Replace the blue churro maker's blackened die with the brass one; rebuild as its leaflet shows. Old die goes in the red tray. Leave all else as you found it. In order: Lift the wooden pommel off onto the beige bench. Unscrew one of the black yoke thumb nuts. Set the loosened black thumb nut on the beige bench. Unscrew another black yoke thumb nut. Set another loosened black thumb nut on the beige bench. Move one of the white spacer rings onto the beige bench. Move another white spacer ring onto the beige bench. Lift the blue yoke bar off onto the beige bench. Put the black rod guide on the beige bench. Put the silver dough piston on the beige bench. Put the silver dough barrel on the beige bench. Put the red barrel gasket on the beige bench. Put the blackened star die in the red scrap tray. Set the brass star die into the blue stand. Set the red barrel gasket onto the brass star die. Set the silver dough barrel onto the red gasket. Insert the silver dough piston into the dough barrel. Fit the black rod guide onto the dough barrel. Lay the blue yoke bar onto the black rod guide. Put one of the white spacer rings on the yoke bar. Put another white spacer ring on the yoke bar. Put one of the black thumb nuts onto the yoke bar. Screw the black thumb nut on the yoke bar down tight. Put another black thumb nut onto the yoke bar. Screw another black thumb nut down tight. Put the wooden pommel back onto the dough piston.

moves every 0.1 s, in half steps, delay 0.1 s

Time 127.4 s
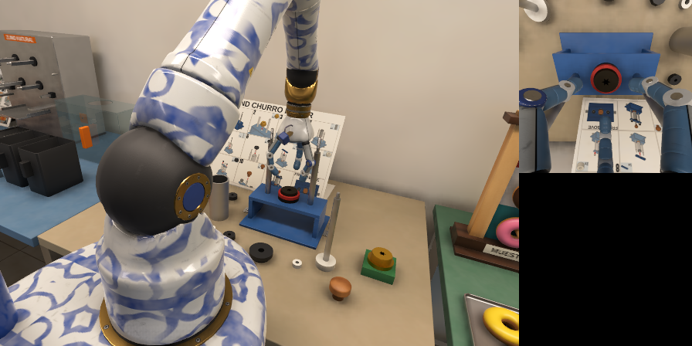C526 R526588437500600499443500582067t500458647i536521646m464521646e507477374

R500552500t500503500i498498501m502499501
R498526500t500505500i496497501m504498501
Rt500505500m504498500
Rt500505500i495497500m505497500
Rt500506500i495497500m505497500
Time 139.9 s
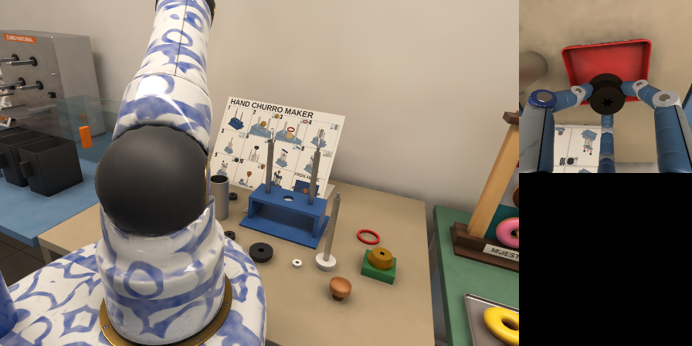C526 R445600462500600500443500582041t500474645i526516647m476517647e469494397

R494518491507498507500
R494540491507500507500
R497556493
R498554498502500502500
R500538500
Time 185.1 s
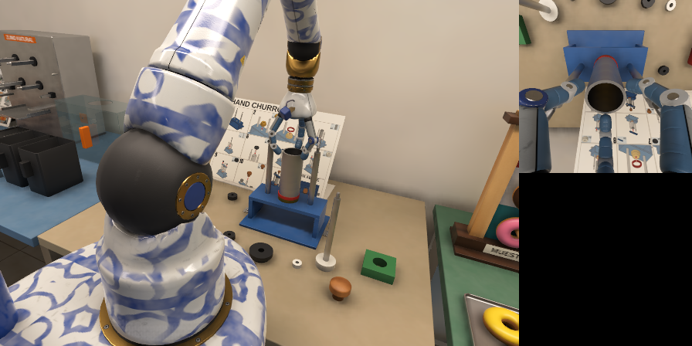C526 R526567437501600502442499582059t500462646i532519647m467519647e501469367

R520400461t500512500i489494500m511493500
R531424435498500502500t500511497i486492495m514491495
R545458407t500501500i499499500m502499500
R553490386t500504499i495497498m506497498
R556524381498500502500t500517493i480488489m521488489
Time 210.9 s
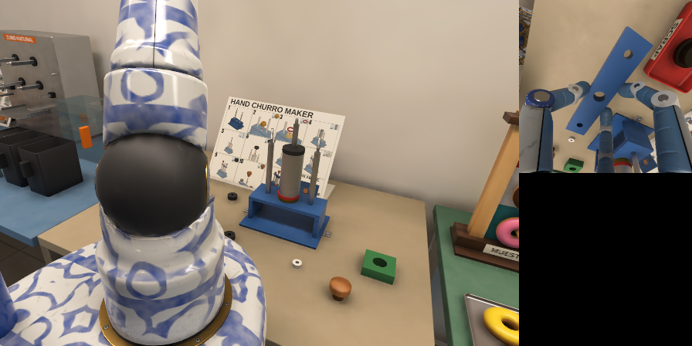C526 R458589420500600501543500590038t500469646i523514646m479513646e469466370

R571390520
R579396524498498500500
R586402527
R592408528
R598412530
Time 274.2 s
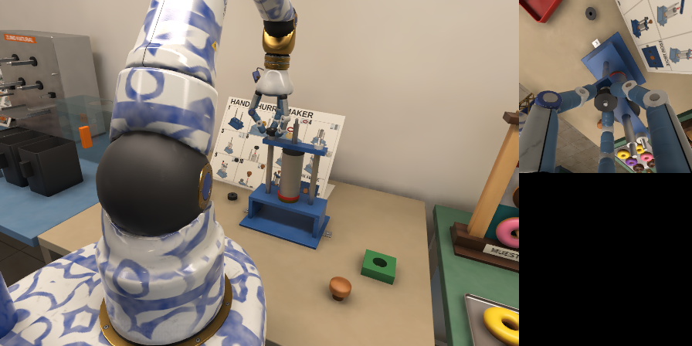C526 R511559444499600501600501500030t500478646i519505646m478516647e484468372

R491440506500482500500t500496500i505506500m498500500
R480442517500464500500t500497501m500498500
R461464533500446500500i503504501m500497500
R442494548500432500500i501503501
R430534557500422500500t500499500
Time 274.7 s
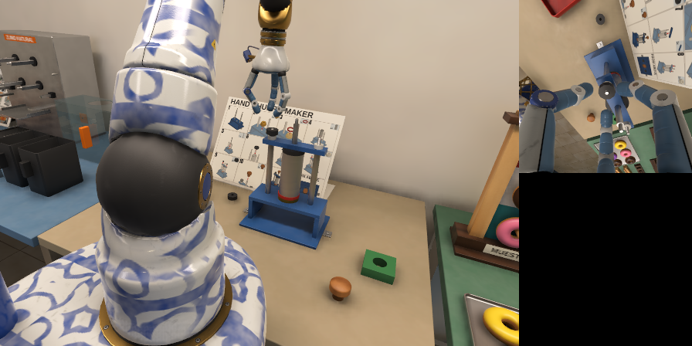C526 R507546448499600501597500525039t500473647i524512646m476516647e483467371

R425568561500418500500
R432594554500428500500
R446612544500440500500
R461622531502452500500
R476628520502462500500
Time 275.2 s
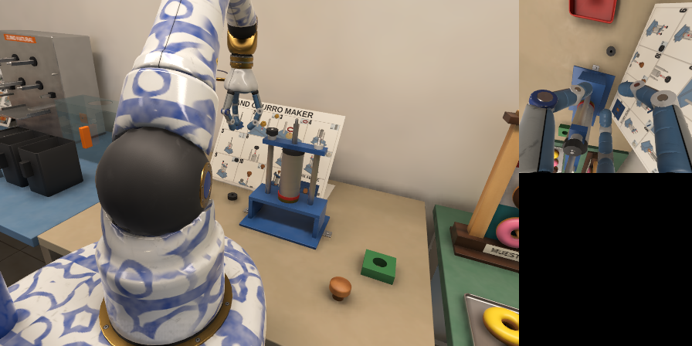C526 R489565462500600499560501580039t500472647i524514647m476514647e481479385

R488632510502476500500
R495632503502488500500
R500618500
R500600498
R502574498502500498500
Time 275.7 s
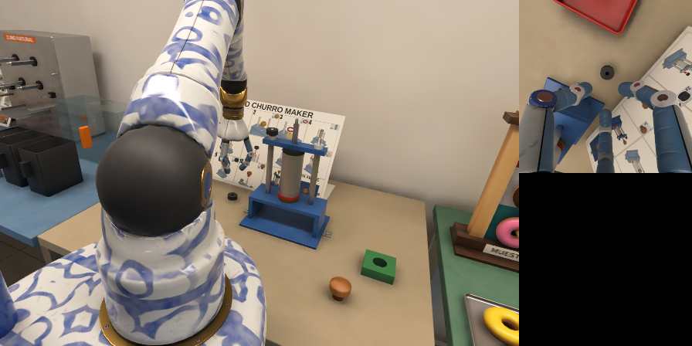C526 R485599465500600499542501591039t500472647i524514647m476514647e481494396

R502548498
R500522498502500500500
R500506498
hold
hold
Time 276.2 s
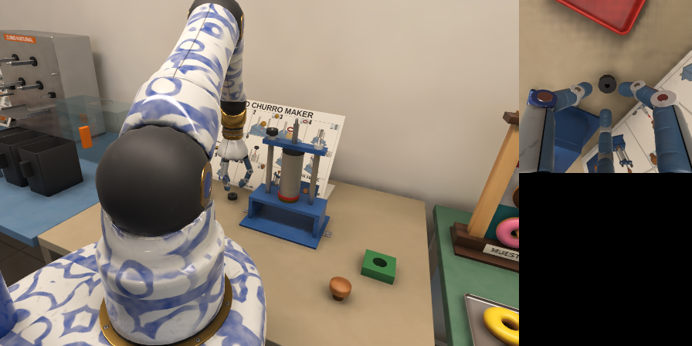C526 R485611465500600500542500591039t500472647i524514647m476514647e481499399

R501522504
R503546507t500503500i498499500m503498500
R503552507t500505500i496497500m504497500
R502542502t500505500m504497500
R500524498t500505500i496497500m505497500
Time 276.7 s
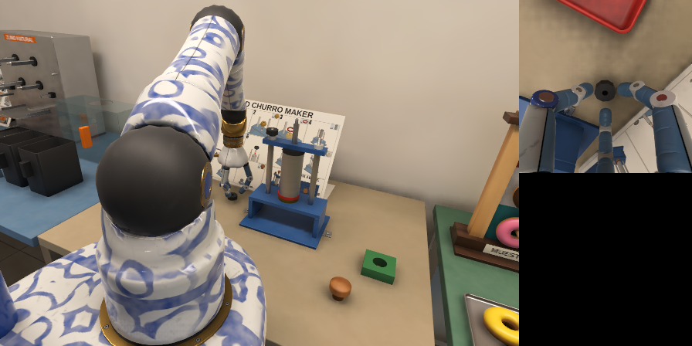C526 R486618466500600500542500591035t500474647i522513647m478513647e482505402

Rt500505500i495498500m505497500
Rt500505500i495498500m505497500
Rt500502499i497499499m503498499
Rt500506497i492495496m509495495
Rt500510495i487493493m514492492
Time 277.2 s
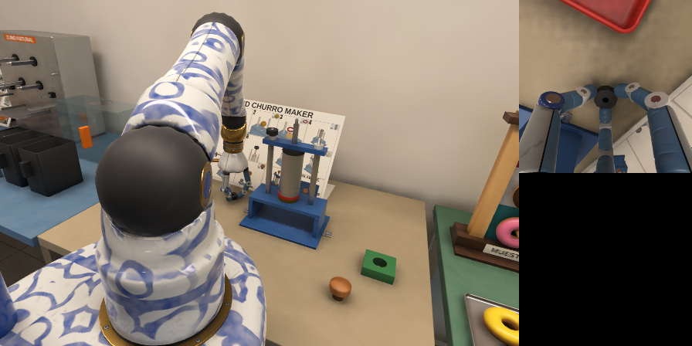C526 R486621466500600500542500591027t500479647i519511647m481511648e482507402

R500496500t500511495i486492492m515492492
R500476500m514492493
R500448500
R500412498502496500500i487494494
R501386496500488500500
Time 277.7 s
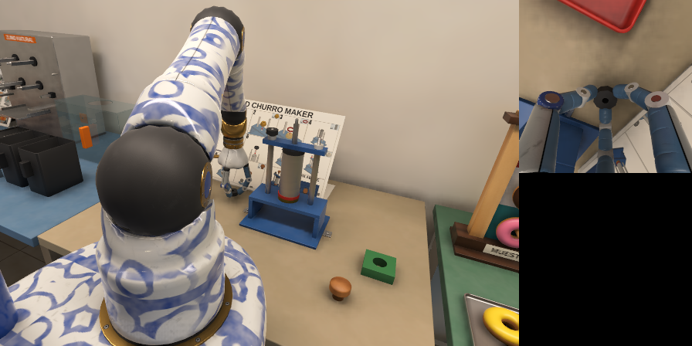C526 R486616466500600500542500591025t500480646i518509646m482510647e481503401

R505370495498478500500
R511366494498470500500
R519366487500462500500
R526366483498454500500
R535370476498444500500
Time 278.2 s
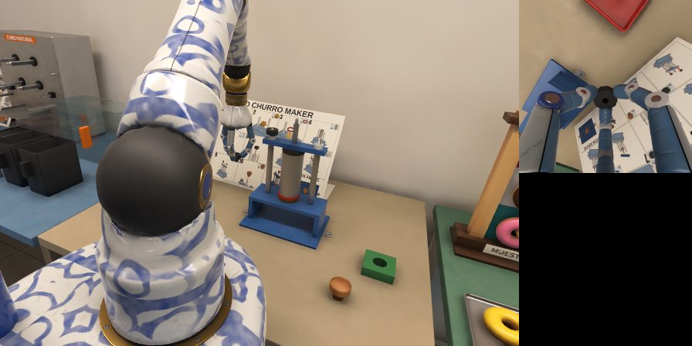C526 R488583465500600502521498598025t500480646i518510646m482510647e483484390

R544374472498436500500
R556382462498424500500
R566390456498412500500
R577406450496402499500
R587422444496394499500
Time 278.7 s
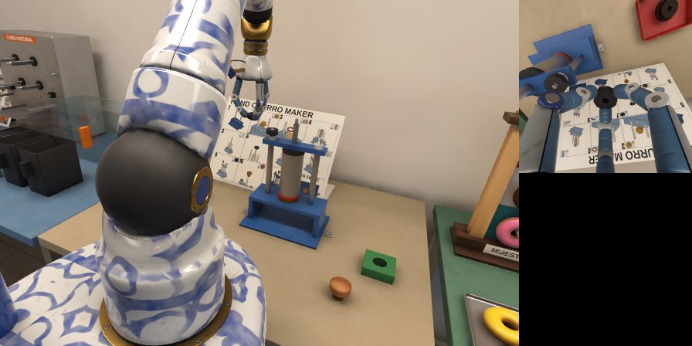C526 R501550456500600502458498591025t500480646i518510646m482510647e491471375

R589442442498390500500
R591462440498390500500
R589482442496390499500
R584500445496390499500
R579520450498392500500
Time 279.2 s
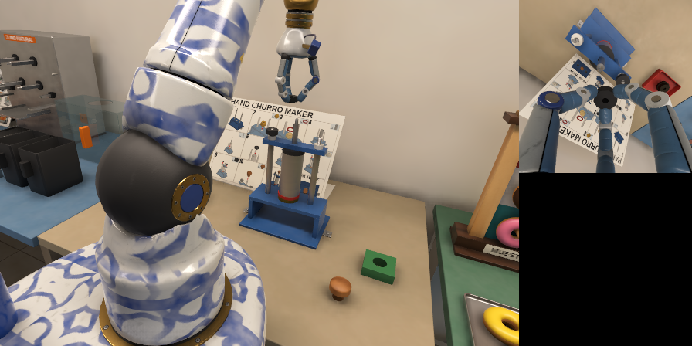C526 R524536440500600501401500513025t500480646i518510646m482510647e501466362

R568536454500398500500
R547552468500416500500
R526562483498438500500
R509558494498466500500
R502544498500488498500
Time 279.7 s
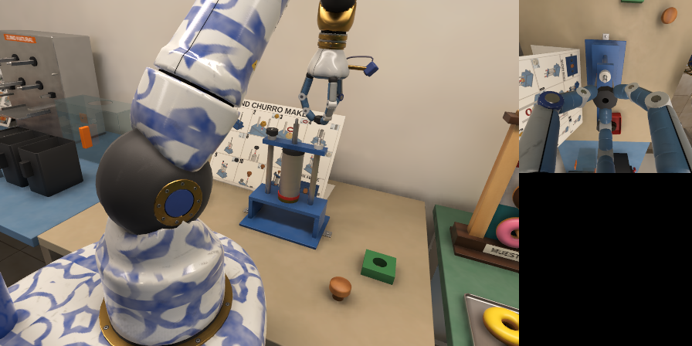C526 R540547430500600500423500436025t500480646i518510646m482510647e510467356

R500522500
Rm513491493
R500500500
hold
hold
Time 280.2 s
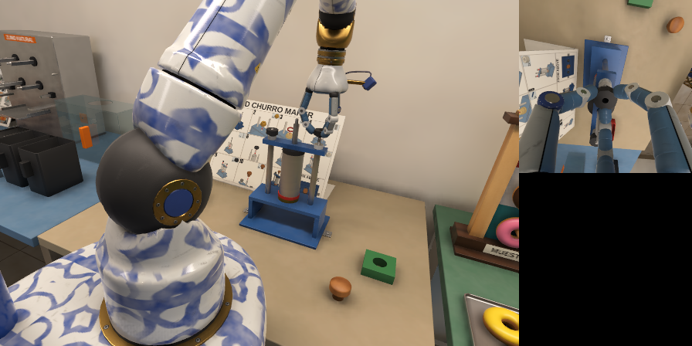C526 R540553430501600501427501432025t500480646i518510646m482510647e511468357

R500500500
R500502500
R500506500
R500508500
R500508500
R500508500
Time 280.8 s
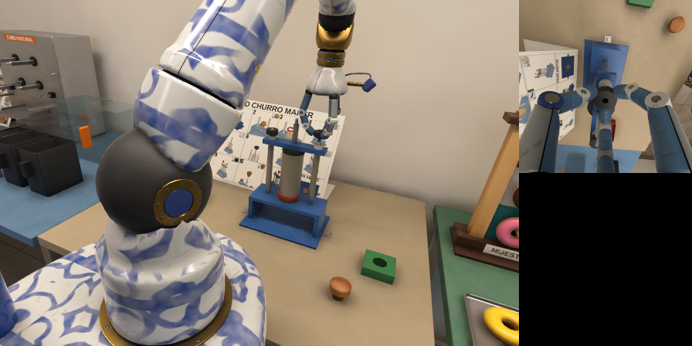C526 R540555430501600501427501432025t500480646i518510646m482510647e511468357

R500508500
R500508500
R500508500
R500508500
hold
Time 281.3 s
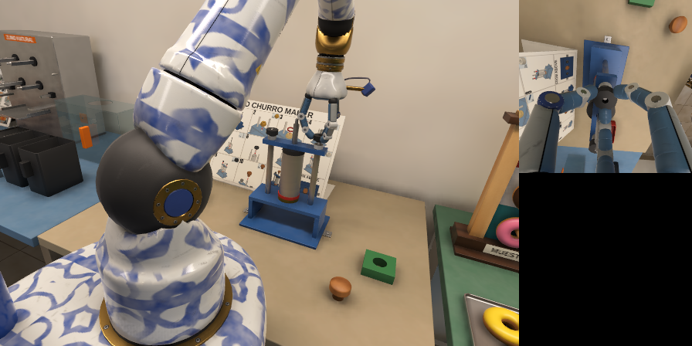C526 R540557430501600501427501432025t500480646i518510646m482510647e512468357

hold
R500500500
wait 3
Rm514492493
hold
R500500500500522500500
R498500498500560500500
R498502498500592500500
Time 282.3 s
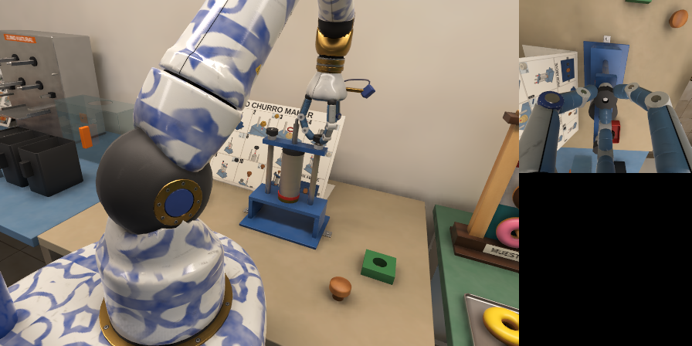C526 R540557430501600501419501441025t500480646i518509646m482510646e512468358

R498502498500610500500
R498502498500618500500
R498502498498620500500
R498502500498620502500
R498502500500622500500
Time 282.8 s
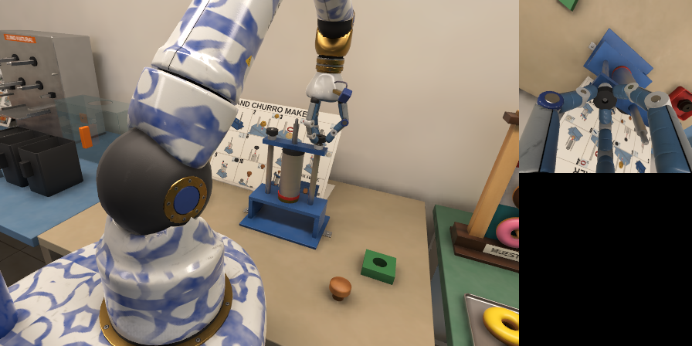C526 R540558430500600500408500540025t500480646i518509646m482510646e507467360

R498502500500622500500
R498502500500620500500
R498502500498620500500
R498502500498620500500
R498502500500620502500
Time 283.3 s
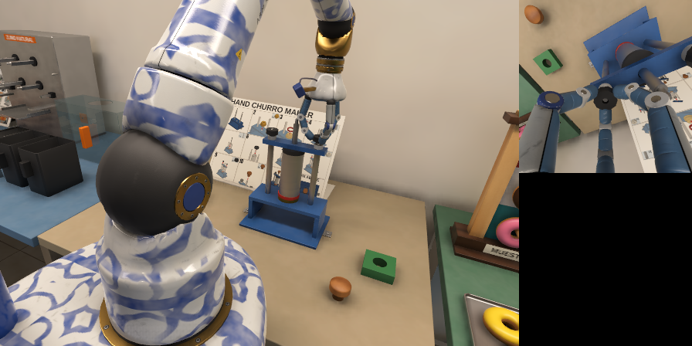C526 R540558430500600500497500600025t500480646i517510646m482511646e502467364

R498502500500620500500
R500502500500620500500
R500502500500620500500
R500502500500622500500
R500502500500622500500
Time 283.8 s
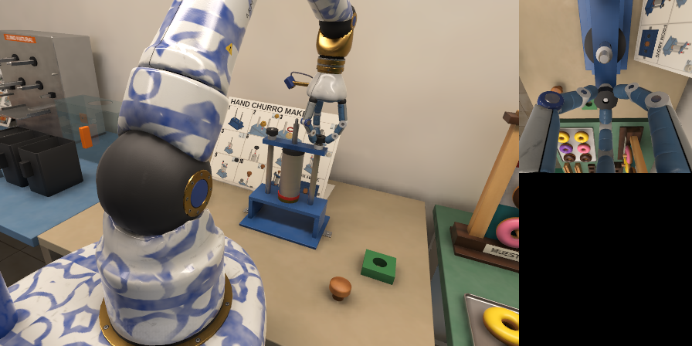C526 R540558431499600500589500547025t500480646i518510646m482511646e497467367

R500502500500620500500
R500502500500620500500
R500502500498620502500
R500502500498620502500i486495494m514490493
R500502500500622500500
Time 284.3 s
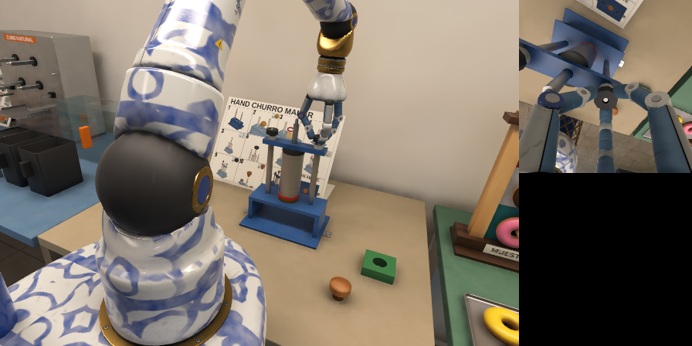C526 R540558431499600501580501440025t500480646i518509646m482511646e492468370

R500502498500622498500
R500502498498614500500t500505498i493497497m507495497
R500502498498604500500t500501500i500499500m500501500
Rt500499500i501500500m499501500
R500502500500478500500t500499500i501501500m499501500
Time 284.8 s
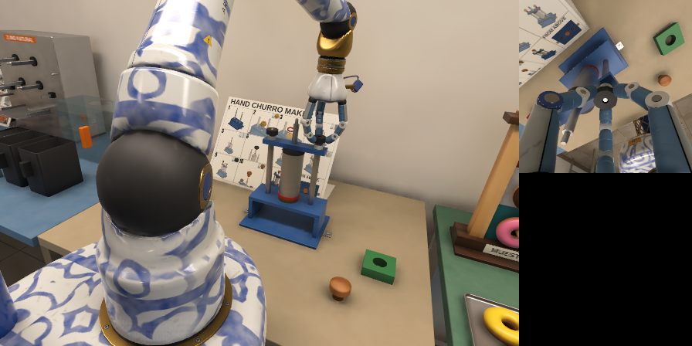C526 R540558431500600501492501400027t500479646i519509646m481511647e487469374

R500502500500416500500t500498500i501502500m498501500
R500500500500390500500t500498500i502502500m498501500
R500498500500382500500t500497500m497502500
R500498500502380500500i502501500
R500498500502380500500i502501500m498501500
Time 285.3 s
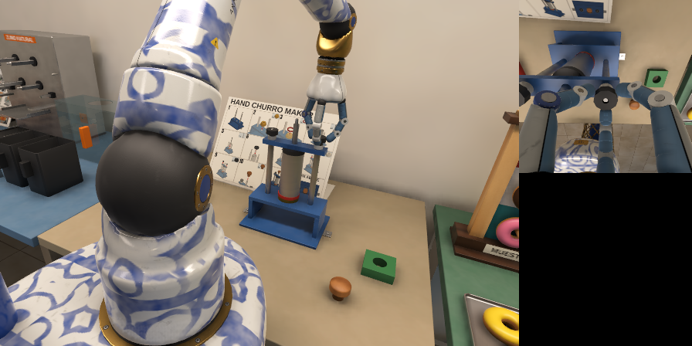C526 R540558431500600501568501426033t500475647i522512646m478513647e490468371

R498498500500378500500t500499500i501501500m499500500
R498500502500380500500i501501500
R500500500500380500500
R500500498502380502500i500501500
R500500500500380502500
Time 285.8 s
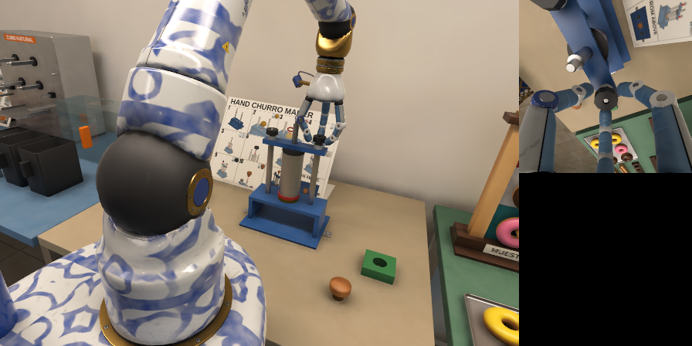C526 R540558431499600500596500529037t500474647i523513647m477513647e495467368

R500500500500380500500
R498500500500380500500
R498498498500380500500
R500498498500380500500
R500500498500380502500
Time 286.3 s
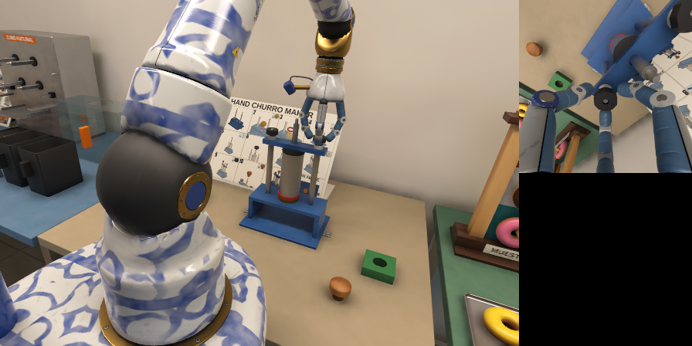C526 R540558430500600500515500599037t500474647i523513647m477513647e500467365

R500500500500380502500
R500500500502378500500i502500500
R500500500502378500500
R502500498500380500500
R500500500500380500500
